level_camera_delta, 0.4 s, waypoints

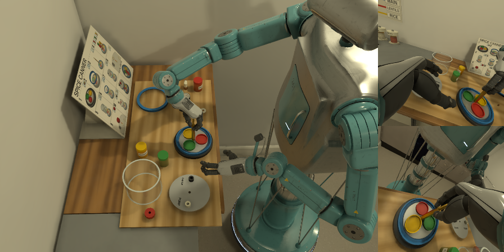R 6 1054 826, 3 100 -5, 84 -5 -54, 6, tips 15 35 124, 24 57 126, 6 55 126. L 82 1028 658, -43 57 70, 85 0 53, 80, tips 15 0 125, 21 -94 126, 4 -94 125. Base. Camera 1180, -1 79 62, 100 1 0

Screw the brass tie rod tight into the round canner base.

R501501502500596500494t501511496i498494498m500493497 L500500501t500500500i500500500m500501500 B500500500
